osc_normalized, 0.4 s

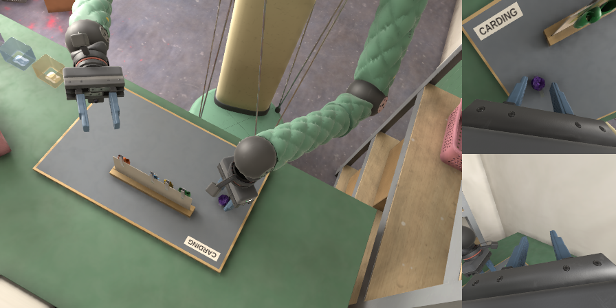R 667 -338 1117, 90 43 -1, 43 -90 13, 45. L 669 -59 880, 9 -15 -99, -85 -53 0, 46. Camera 1019 -132 1749, -48 7 -87, -15 97 16

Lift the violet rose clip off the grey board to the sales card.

[0.001, -0.001, -0.001, 0.000, 0.000, 0.000, 0.19, -0.004, 0.004, -0.052, 0.000, 0.000, 0.000, 0.16]
